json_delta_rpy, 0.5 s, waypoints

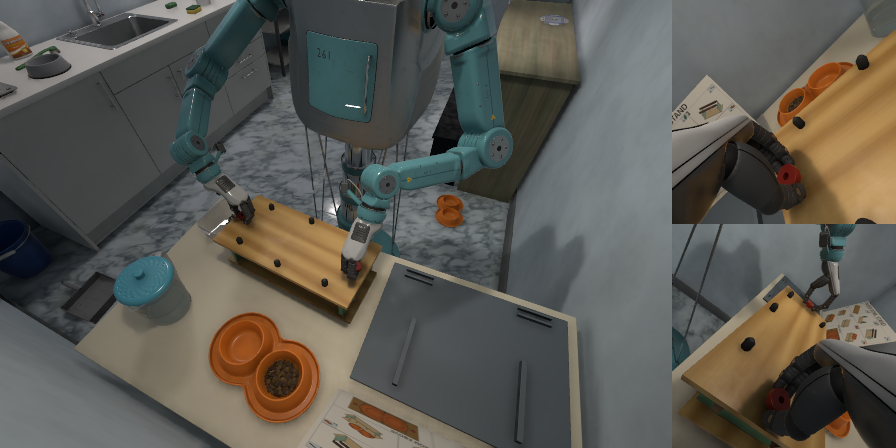R 441 -130 145, 0 -1 -100, 4 100 -1, 24, tips 15 24 124, 21 64 125, 4 63 125. L 426 226 146, -1 1 -100, -99 -12 1, 22, tips 17 -26 124, 21 -64 125, 4 -63 125. Base. Camera 789 424 787, -54 -37 -76, -53 85 -3

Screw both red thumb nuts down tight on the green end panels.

{"right": {"position": {"x": 1.6, "y": 0.7, "z": 1.0}, "rotation": {"roll": 0.8, "pitch": 0.0, "yaw": -56.1}, "grip": 0.06, "thumb": {"thumb_x": 2.7, "thumb_y": 21.5, "thumb_z": -6.1}, "index": {"index_x": -1.1, "index_y": -14.6, "index_z": -5.1}, "middle": {"middle_x": -0.1, "middle_y": -7.6, "middle_z": -3.4}}, "left": {"position": {"x": -2.1, "y": -1.2, "z": -0.5}, "rotation": {"roll": -0.6, "pitch": -0.1, "yaw": -55.9}, "grip": 0.05, "thumb": {"thumb_x": -0.1, "thumb_y": -19.4, "thumb_z": -6.0}, "index": {"index_x": 0.0, "index_y": 11.8, "index_z": -3.9}, "middle": {"middle_x": 0.1, "middle_y": 7.8, "middle_z": -3.0}}}
